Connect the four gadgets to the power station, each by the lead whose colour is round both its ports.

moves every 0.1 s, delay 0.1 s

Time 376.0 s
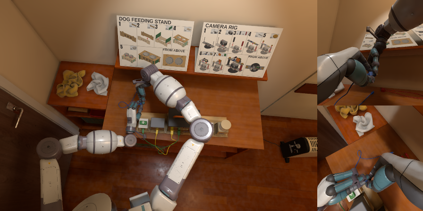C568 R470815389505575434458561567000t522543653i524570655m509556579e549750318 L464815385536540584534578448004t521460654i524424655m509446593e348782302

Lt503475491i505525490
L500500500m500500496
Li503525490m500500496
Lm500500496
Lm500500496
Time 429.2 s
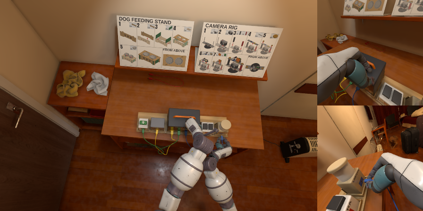C568 R604846328513559580599500484000t521541653i524568655m509556579e617860196 L555816348533588533570500429008t521462653i523422655m509446593e500795213

R501501504
R500499502
R499499501
R498499500 Lt498503501
R499502502
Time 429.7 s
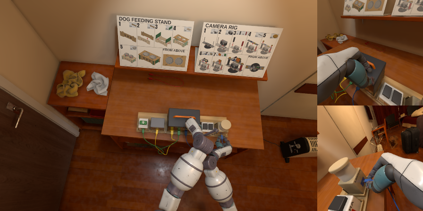C568 R604845329513559580599500483000t521541653i524568655m509556579e616859197 L555815348533588533570500429008t521462653i523422655m509446593e500795213

R500504504
R500504504
Rt503511497i502487495
hold
hold
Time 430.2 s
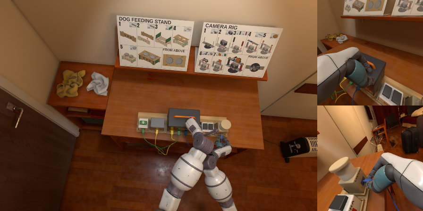C568 R604846330513559580599500483000t521541653i525568655m509556579e616859197 L555815348533588533570500429007t521462653i523422655m509446593e500795213

R501502501
R501503501
R502503502
R501503503
R501502504
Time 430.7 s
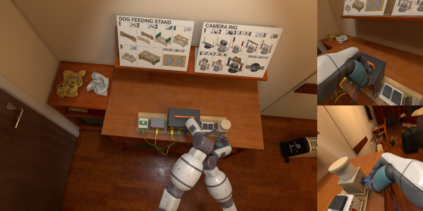C568 R604846330513559580599500484000t522541653i525568655m509556579e616859197 L555815348533588533570500429007t521462654i523422655m509446593e500795213

R501502505
R501502505
hold
hold
R500502500
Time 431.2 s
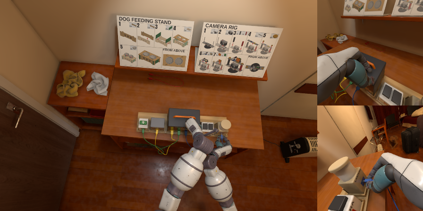C568 R605846330513559580599500483000t520541653i525568655m509556579e616859198 L555815348533588533570500429007t521461653i523422655m509446593e500795213

R500502497 Lt499504500
R500502496
R500502496
hold
hold
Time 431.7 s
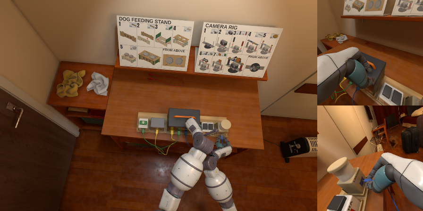C568 R605846329513559580599500484000t521541653i525568655m509556579e616860196 L555816348533588533570500429008t521462653i523422655m509446593e500795213

hold
R500503503 Lt498503501
R500503504
R501503505
R501502504
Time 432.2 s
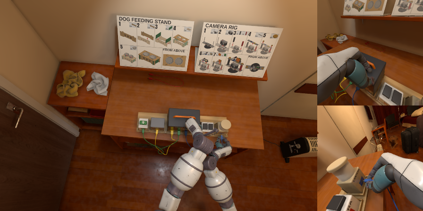C568 R605847329513559580599500483000t521541653i525568655m509556579e616860196 L555816348533588533570500429008t521462653i523422655m509446593e500795213

R501502504
hold
R500502503
R500502503
R500501503
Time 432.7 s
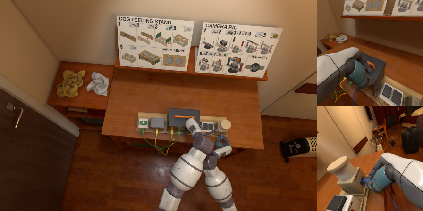C568 R605847330513559580599500483000t521541653i525568655m509556579e616860197 L555816348533588533570500429007t521462653i523422655m509446593e500795213

hold
hold
Lt498503501
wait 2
R500502500
R500501499
hold
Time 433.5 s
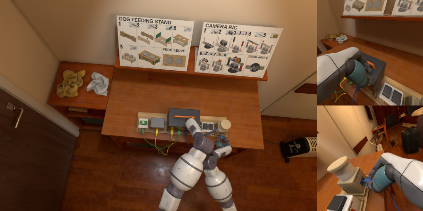C568 R605847330513559580599500484000t521541653i525568655m509556579e616859197 L555815348533588533570500429007t521462653i523422655m509446593e500795213

R500501501
R499501502
R499501503
R500501504e503497503
R501502504
R501502504
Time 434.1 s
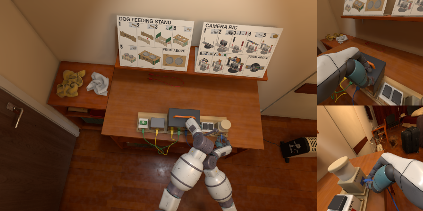C568 R605846330513559580599500483000t521541653i525568655m509556579e617859198 L555815348533588533570500429007t521462653i523422655m509446593e500795213

hold
hold
hold
hold
R500501501 Lt498504501
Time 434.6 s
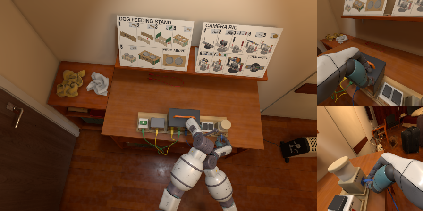C568 R605846330513559580599500483000t521541653i525568655m509556579e617859198 L555815348533588533570500429007t521462653i523422655m509446593e500795213

R500501500
hold
R499501501
R499501502
R499501503
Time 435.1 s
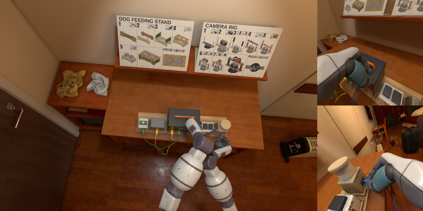C568 R605846330513559580599500483000t521541653i525568655m509556579e617859197 L555815348533588533570500429007t521462653i523422655m509446593e500795213

R500501504
R501501505
R501502505 Lt498504500
hold
Rt505512497
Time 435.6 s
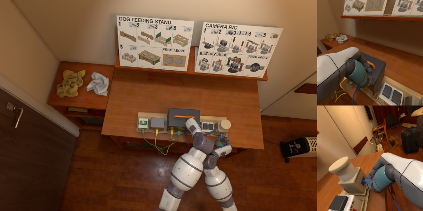C568 R605846331513559580599500483000t521541653i525568655m509556579e616859198 L555815348533588533570500429007t521462653i523422655m509446593e500795213

hold
hold
R500502504500501500500t505520494i504480492m500500501
R500502504501501501500t506530489i506470486
R500502506501502502500t507531488i506468485 Lt498504501
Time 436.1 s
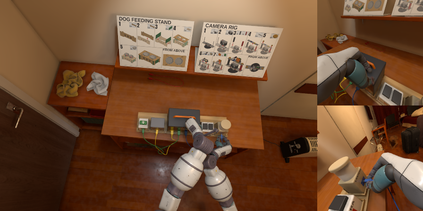C568 R605846331513559580599500483000t521542653i525568655m509556579e616858198 L555816348533588533570500429007t521462653i523422655m509446593e500795213

R500502507500502503500t507531488i506467484m500500499
R500502508500502503500i506467484
R501503508501502503500
R501503510501502503500
R500502511500502503500
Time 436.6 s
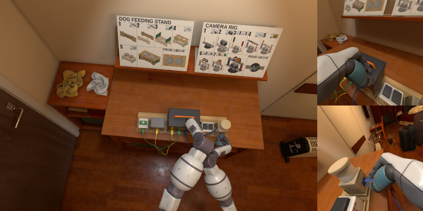C568 R605846332514558580598505480000t519544652i525568655m509556579e614857199 L555816348533588534570500429007t522462653i523422655m509446593e500796213

R500503510500501503500t507530488i506467484
Lt497505502
R500504505500499498500
R499504502499497496500
hold
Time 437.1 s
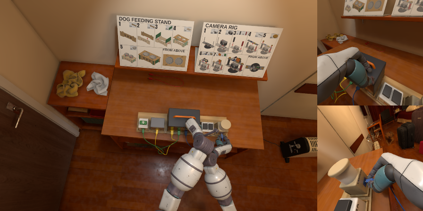C568 R605846332514558580597506479000t516545652i524569655m509556579e613857199 L555815348533588534570501429007t522461654i523422655m509446593e500795213

hold
R499504503500500499500
hold
Lt498505500
Lt497505500
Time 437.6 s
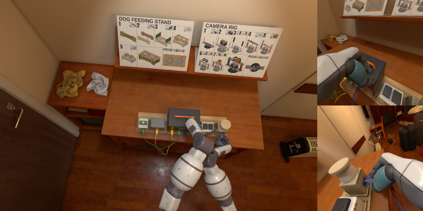C568 R605846332514558580598504480000t517545652i524569655m509556579e614857199 L555815348533588533570500429007t521461654i523422655m509446593e500795213

hold
R498503503499498499500
R497503501499497497500t507529488
R497503501499497496500
R497503503
R498502504
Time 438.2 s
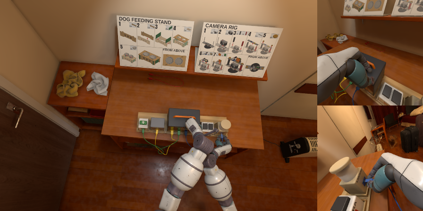C568 R605846332514558580598501482000t517545652i524569655m509556579e615858199 L555815348533588533570500429007t521462653i523422655m509446593e500795213

R498503506500500502500
R498503508500501503500
R498503509500501503500
R498503509500501502500 Lt498506501
R498504508
